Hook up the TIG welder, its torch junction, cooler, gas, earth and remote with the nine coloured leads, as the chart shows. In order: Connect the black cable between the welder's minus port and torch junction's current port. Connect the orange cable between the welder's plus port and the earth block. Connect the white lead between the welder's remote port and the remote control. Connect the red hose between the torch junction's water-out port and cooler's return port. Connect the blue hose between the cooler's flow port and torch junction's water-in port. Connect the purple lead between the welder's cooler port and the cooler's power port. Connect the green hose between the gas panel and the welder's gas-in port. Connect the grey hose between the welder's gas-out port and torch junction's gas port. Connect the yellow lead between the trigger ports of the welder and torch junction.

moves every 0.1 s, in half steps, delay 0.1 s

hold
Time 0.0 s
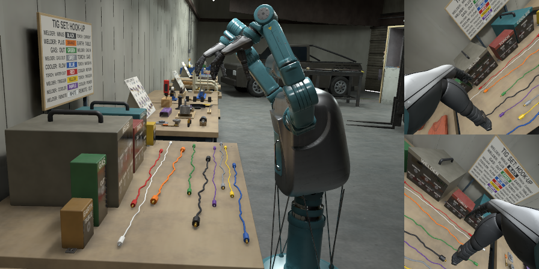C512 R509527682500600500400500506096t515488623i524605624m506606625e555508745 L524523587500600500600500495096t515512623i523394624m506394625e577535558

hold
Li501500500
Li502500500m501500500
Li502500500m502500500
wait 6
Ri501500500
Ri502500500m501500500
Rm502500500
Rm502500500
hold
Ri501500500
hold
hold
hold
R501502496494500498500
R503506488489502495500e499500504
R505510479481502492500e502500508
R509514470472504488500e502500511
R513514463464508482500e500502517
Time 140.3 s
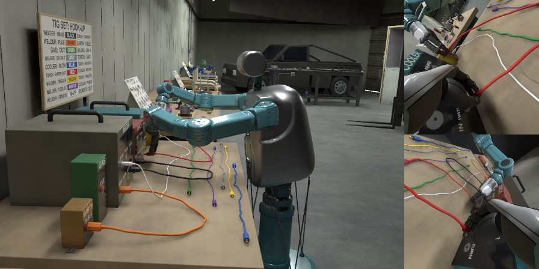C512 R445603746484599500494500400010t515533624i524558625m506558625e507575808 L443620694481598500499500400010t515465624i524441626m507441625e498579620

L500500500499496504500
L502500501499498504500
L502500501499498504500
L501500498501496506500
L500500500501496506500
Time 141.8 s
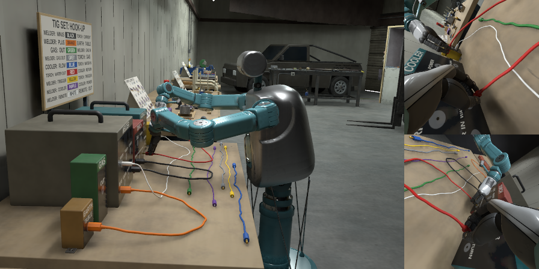C512 R445603746484599500494500400010t515532624i524558625m507558625e507575808 L442620694469595497508500400010t515465624i524441626m507441625e500580616

hold
Lt500479492i497513495m499509496
L498500499t501476490i497515494m499511495
L494500498t501475490
L491500499
L489500498501500503500
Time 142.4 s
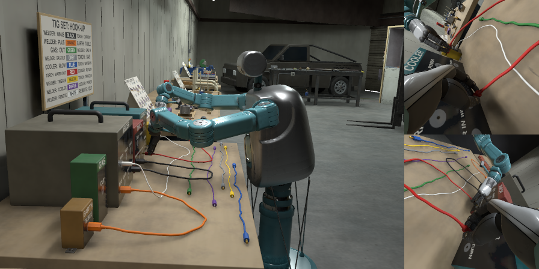C512 R445603746484599501494500400010t515532624i524558625m507558625e507575808 L441620694469595498508500400009t515465624i524441625m507441625e500580617

L487500498
L485502497
L487502498
L485500497501500503500
L482500498499500504500
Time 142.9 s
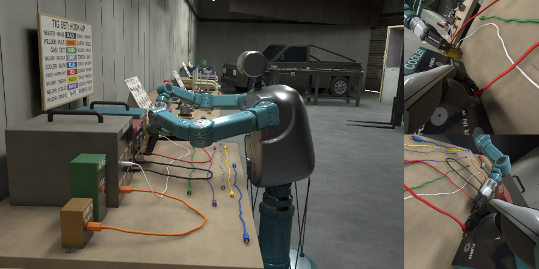C512 R445603746484599500494500400010t515532624i524558625m507558625e507575808 L439620694469595498507500400009t515465624i525441625m507441625e500580618

Rt502520493i498492497 L481502496
L481502496
L481502496
L487500498
L487500498
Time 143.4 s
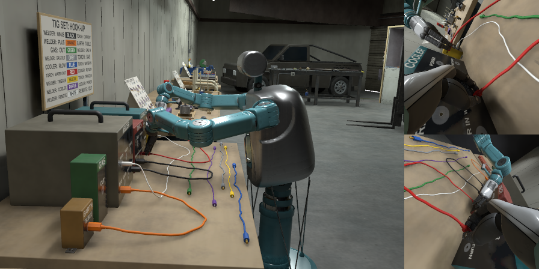C512 R445603746484599501494500400010t515532624i523558625m507558625e507575808 L437620695468595498507500400009t516465624i525441625m507441625e499580619

hold
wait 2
L492500497500498500500
L499500497501498498500
L503500499
L506500499
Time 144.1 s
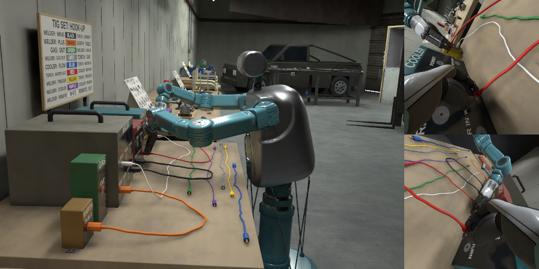C512 R445603746484599500494500400010t515532624i523558625m507558625e507575809 L438620695469595498508501400009t515465624i525441625m507441625e499580619

L506500499e501492496
L507500500498500499500
hold
hold
hold
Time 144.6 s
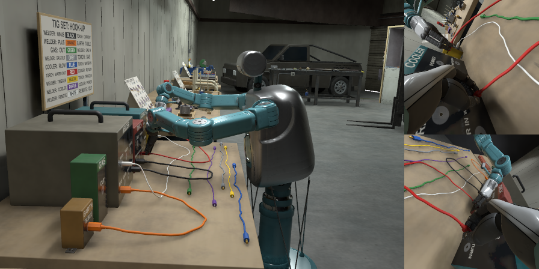C512 R445603746484599500494500400010t515532624i523558625m507558625e507575808 L438620694469595498508500400009t514465624i525442625m507441625e499579618

R498512499500498500500 Lt501487496i498507498m499506498
R493528500 Lt501500500i500501500m500501500
R488548499 L509488501t500501500i500499500m500499500
R484560499502498501500 L516474501t500501500i500499500m500498500
R482558498 L530458502t500502500i500498500m500497500
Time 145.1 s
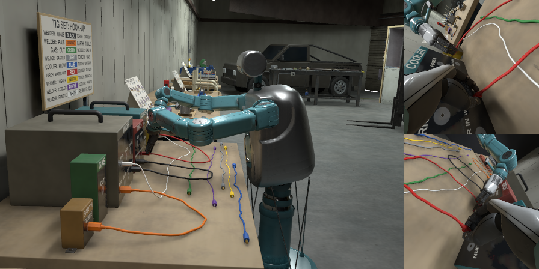C512 R443610746484599500495500400010t515532624i523558625m507558625e507578807 L439618695469595498508500400011t514467624i524441626m507440625e499579618

R481548499e495512487 L544450499t501506500i500493500m500493500
R481528499 L563446497t501508500i500491500m500492500
R481510499 L576446499
R483502500 L577456497
R487500501 L569468499
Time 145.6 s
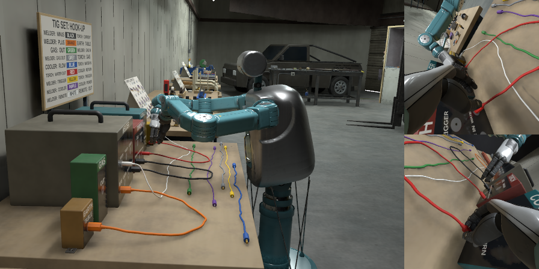C512 R438619746484599501496500400010t515532624i523558625m507558625e505581803 L454605694468595498508500400028t514474624i524431626m507431625e502573611

R493498500 L552478499
R497498501 L533486498
L516494499
hold
hold
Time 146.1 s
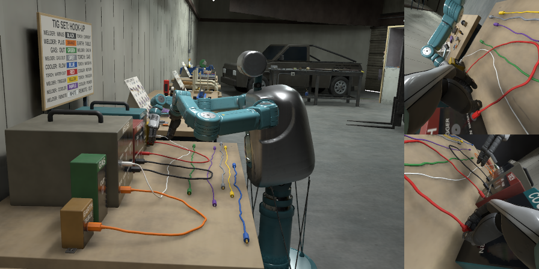C512 R437619746484599501496500400010t515532624i523558625m507558625e505580802 L464600694469595498508500400029t514475624i524431626m507431625e505571607

hold
Rt503526490i499490496m498488494
R497500501t504527489i499489496m498487494
R494500501i498489496
R491500503t503527489
R488502504
R485502504
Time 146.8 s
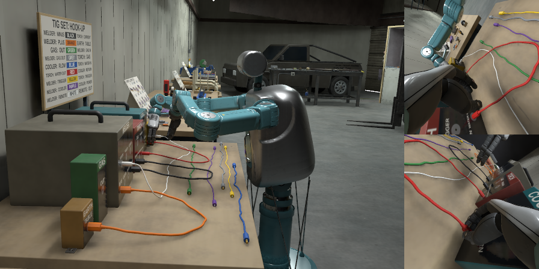C512 R436619746484599501496500400010t516534624i524559625m506558625e504580801 L464600694469595498508500400029t514475624i524431626m507431625e505571607

R486500503501500503500
R487500505
R484500506
R482502505501502503500
R479502505
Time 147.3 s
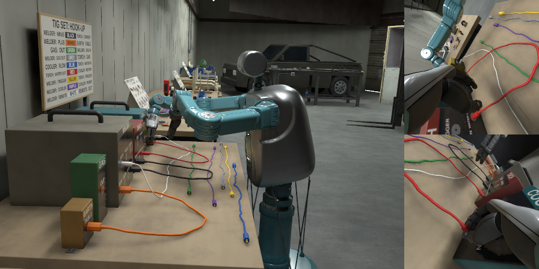C512 R434619746483599500497500400010t517534624i524559625m506559625e503580799 L465600694469595498508500400029t514475624i524431626m507431625e505571607

R479502505501500503500
R479500505
R481500504
hold
hold
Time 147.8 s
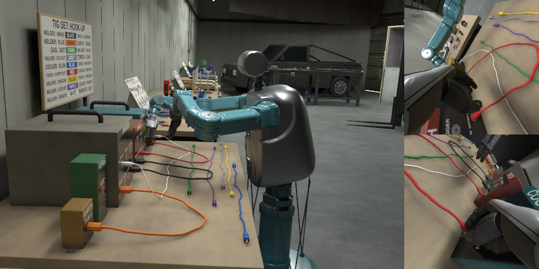C512 R433619746480598500496500400010t521534624i524559625m506558625e504580800 L465600694469595498508500400029t514475624i524431626m507431625e505571607

hold
R491498503500500493500
R498498503500500490500
R502498501 L497502501
R503498499
R503498499500498493500
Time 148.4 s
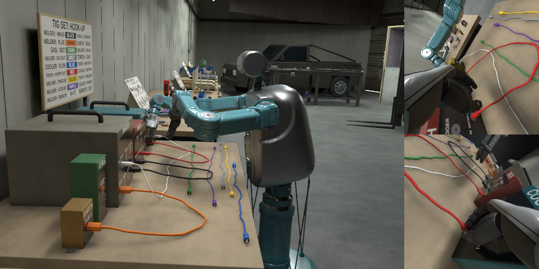C512 R434619746481598501496500400010t519534624i523559625m506558625e504580800 L464600694469595498508500400029t514475624i524431626m507431625e505571607

R504498498
hold
hold
R503498499
hold
hold
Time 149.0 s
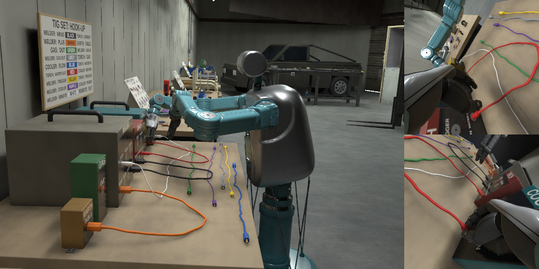C512 R434619746483598501496500400010t519534624i523559625m506559625e504580800 L464600694469595498508500400029t514475624i524431626m507431625e505571607

Rt500514496i499493498m500493497
Rt499500500i500499500m500499500
Rt500499500i500501500m500501500
Rt500499500i500502500m500502500
Rt500499500i500503500m500502500
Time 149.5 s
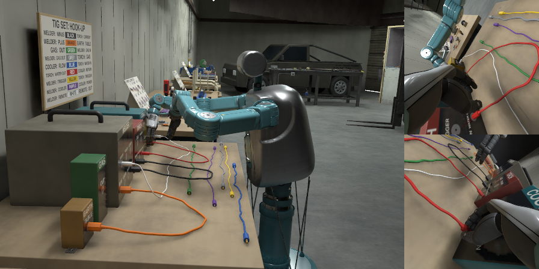C512 R434619746483599500496500400014t519531625i523560626m506560626e503580800 L464600694469595498508500400029t514475624i524431626m507431625e505571607

R500500500t500499500i500503500m500503500
Rt499496500i500505500m500506500
Rt498496500
Rt497498500
hold
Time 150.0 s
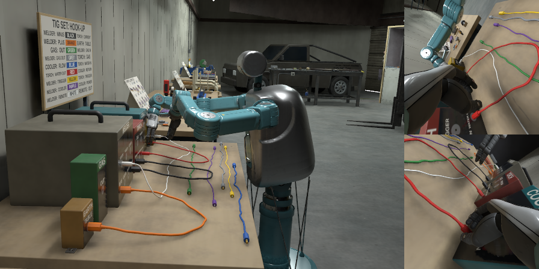C512 R434619746484599500496500400024t517527625i523566626m506566626e503580800 L464600694469595498508500400029t514475624i524431626m507431625e505571607

R502500501500498500500
R504502501502492501500
R507504500501488503500
R509504501501486503500
R508502503501486503500
R506502502501488503500
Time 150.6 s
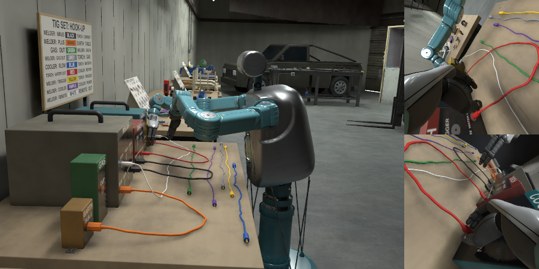C512 R436619746482598499504500400024t516527625i523566626m506567626e504581800 L464600694469595498508500400029t514475624i524431626m507431625e505571607

R504502501501492503500
hold
hold
hold
Rt500507500i500495500m500494500
hold
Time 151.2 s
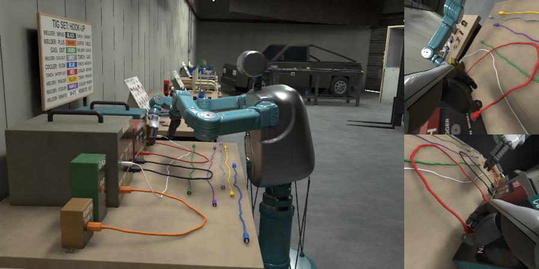C512 R436620747480598499510501400024t516527625i523566626m506566626e504581800 L464600694469595498508500400029t514475624i524431626m507431625e505571607

Rt500507500i500494500m500494500
Rt500506500i500494500m500494500
Rt499501499i500499499m500494499
Rt500508497i500496498m500496498
Rt502521492i499491496m500492495
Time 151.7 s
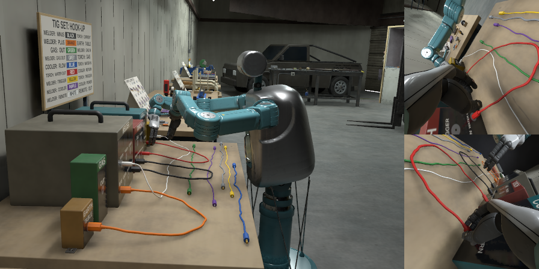C512 R437620747480598499510501400013t515532625i524560626m506559626e504581800 L464600694469595498508500400029t514475624i524431626m507431625e505571607

Rt503531487i498486495m499488493
Rt503532486i497485495m499486493
Rm499485492
R499500502
R498500503
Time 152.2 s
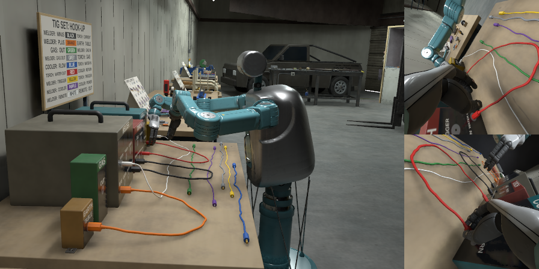C512 R437620747480598499510501400008t516535624i525559625m507559625e504581800 L464600694469595498508500400029t514475624i524431626m507431625e505571607

R495498504
R491498503
R488500504
R485500504
R484498506
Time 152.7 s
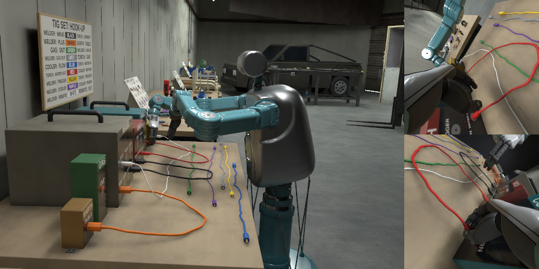C512 R436620747481598498511500401008t516536624i525560626m507560626e503581799 L465600694469595498508500400029t514475624i524431626m507431625e505571607

R484498506
R484500506t502528487i496484493m498483491
R483500503m498484492
R486500503
hold
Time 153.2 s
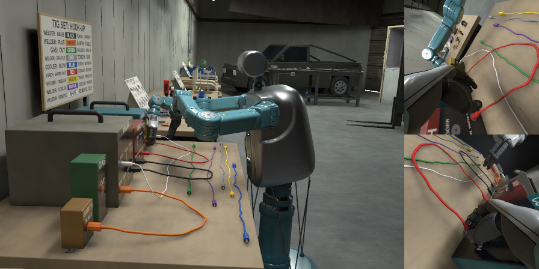C512 R435620747480598498510500401008t517537624i526560625m508561626e503581798 L465600694469595498508500400029t514475624i524431626m507431625e505571607

hold
R494498501 L497502501
R501498498
R506500499
R507500497
R507500497
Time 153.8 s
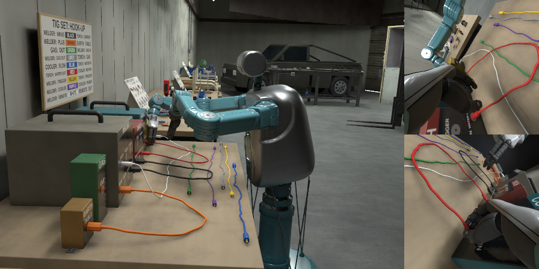C512 R435620747480598499510501400008t516537624i525560625m508560626e503581799 L464600694469595498508500400029t514475624i524431626m507431625e505571607

Rt504529486i496486495
hold
hold
Rt502516495i499493498m499492497 L502498482500496500500e510492485
R507496497t501500500i501500500m500499500 L503496461502488501500e523492467
R513484499t500499500i501501500m500501500e502492511 L502492433503480499500e540494449
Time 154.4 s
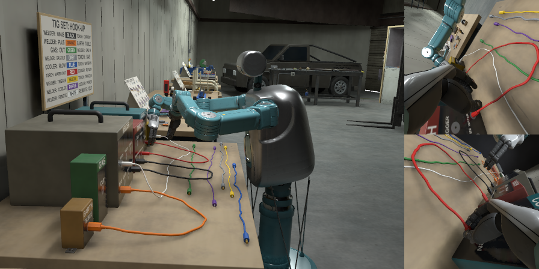C512 R436620747480598499510500400009t515536624i524560625m507561626e503581799 L464600692469595497510500401029t514475624i524431626m507431625e505570606

R520468499t501499500i500502500m500502500e506484519 L501492411504474498500
R534446499t501499499i500503499m500502499e511480530 L504490396504470498500
R549438500t500495500i500505500m500505500e516482540 L504490391502466497500
R568436500t500491500i500508500m500507500e525484551 L501490389502466497500
R583440499498502499500i499506501e532484556 L501490389504466498500
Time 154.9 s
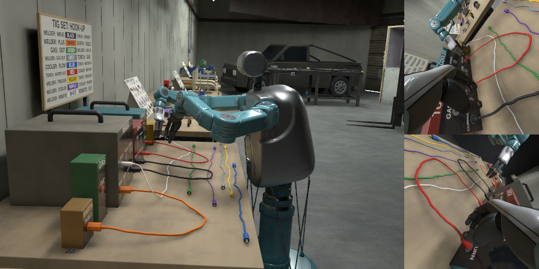C512 R444608747480598499510501400018t515531624i525564625m507565626e506577806 L465598666472596492536503407029t514475624i524431626m507431625e521569590

R583450496498510499500i499503500 L502488387504466498500
R571464495498522499500m499501500 L502488387502466497500
R547478496498532499500 L502492387502466497500
R525486495497536498500 L502490387503466499500
R513490495497538498500 L502490387503466499500
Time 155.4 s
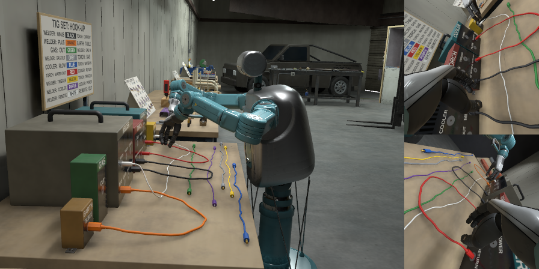C512 R462598746479598502491500400029t515525624i524569625m506569626e514574819 L466595636477597488563505423029t514475624i524431626m507431625e542566578

R511492495498538499500 L502490387502466497500
R511492495497538501500 L500490386502466497500
R511492495497538501500 L501490389502466497500
R511492495498538499500 L501490389503466499500
R511492495500538500500 L500488386503466499500
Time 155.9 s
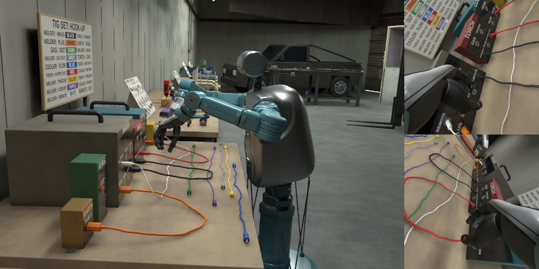C512 R465595745481598506458498409029t515525624i524569625m506569626e517572822 L467592606483597485584506446029t514475624i524431626m507431625e558564575

R511490495499540502500 L500488386501466498500
R511490495497540501500e495482497 L502490387502466497500
R511492495498538499500 L502490387504466498500
R511492495498538499500 L502490387503466499500
R512492496498538499500 L501490396501468498500
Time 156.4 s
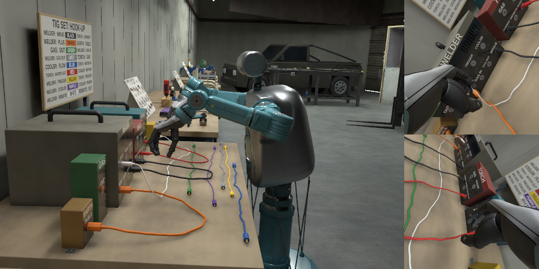C512 R468593744484598512428497430029t515525624i524569625m506569626e516569821 L467589575490598484597506475029t514475624i524431626m507431625e563563574

R511490495499538502500 L500492408501472498500
R509490497499538502500 L500494432501480498500
R511490495498538499500 L501496457500486500500
R512492496498538499500 L499498480
R511492495500538500500
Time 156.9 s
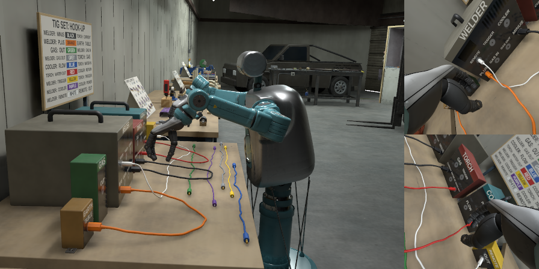C512 R471591743489598515409496460029t515525624i524569625m506569626e511565816 L468588557494599484600505494029t514475624i524431626m507431625e561563574

R511492495500538500500e480474469
R511492495500538500500e485458473 L500500500
R509490497499536502500e491448477
R508492498499532502500e494452477
R506494499498522499500e497468483
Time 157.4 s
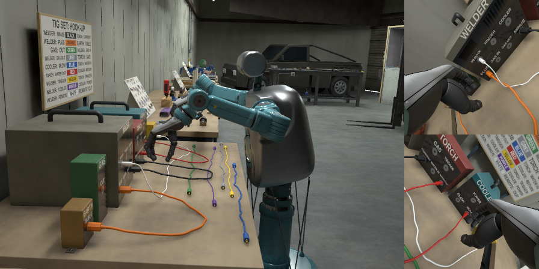C512 R474588742493598517400494493029t515525624i524569625m506569626e507557808 L468588556494598484600505494029t514475624i524431626m507431625e561563574

R504496498498514499500
Re499490494
R500500500500502500500
hold
hold
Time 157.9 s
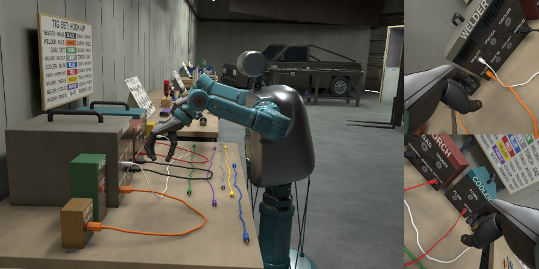C512 R474588742495599516400495502029t515525624i524569625m506569626e507552806 L468588556494598484600505494029t514475624i524431626m507431625e561563574

hold
B498502500
B492507500
B483513500
B475519500
R504498498 B467524500
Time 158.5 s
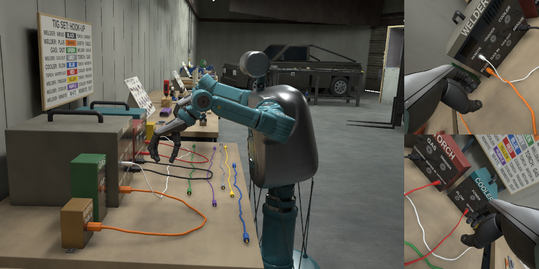C512 R479588738495599516400495502029t515525624i524569625m506569626e510552803 L472588552494598484600505494029t514475624i524431626m507431625e565563571

B460529500
B455533500
B452536500
B450537500
B448538500
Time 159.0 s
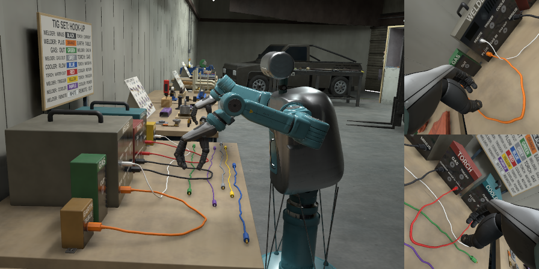C512 R503588719495599516400495502029t515525624i524569625m506569626e532552785 L496588533494598484600505494029t514475624i524431626m507431625e587563554

B449538500
B451536500
B455534500
B460530500
B466525500
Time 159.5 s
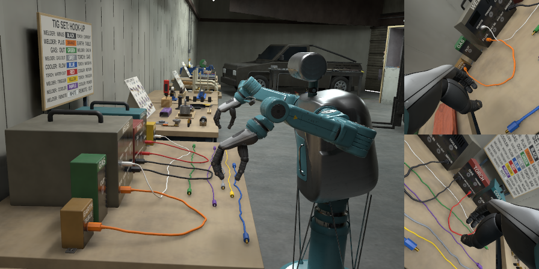C512 R530588697495599517400495502029t515525624i524569625m506569626e559552763 L523588512494598484600505494029t514475624i524431626m507431625e614563532

B472520500
B480515500
B489508500
hold
hold
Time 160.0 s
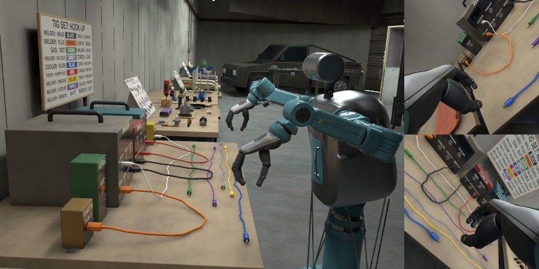C512 R541587688495598517400495502029t515525624i524569625m506569626e573552753 L534588503494599484600506494029t514475624i524431626m507431625e627563521

hold
hold
hold
hold
R500516500e502498504 L500516500
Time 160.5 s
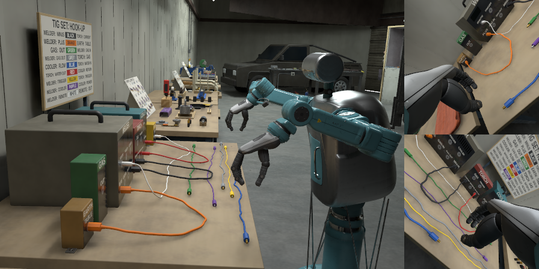C512 R540588689495599516400495502029t515525624i524569625m506569626e572552753 L534588503494598484600505494029t514475624i524431626m507431625e627563521

R498536499e504494505 L498536499
R496562499e499514502 L498562499
R496580499e494536501 L498580499500498500500
R496588499500502500500e491548499 L499588497
R497582498e492544497 L499582497
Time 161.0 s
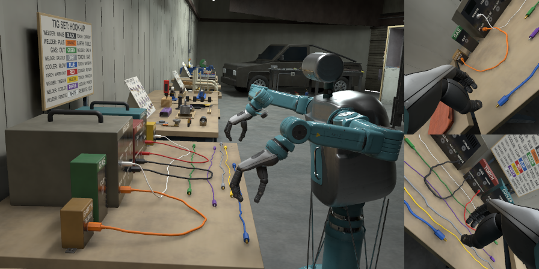C512 R540602688495598517400495502029t515525624i524569625m506569626e572555753 L533602503494598484600505495029t514475624i524431626m507431625e630563521

R497564498 L498562499
R498540499 L498540499
R500520500 L500520500
hold
hold
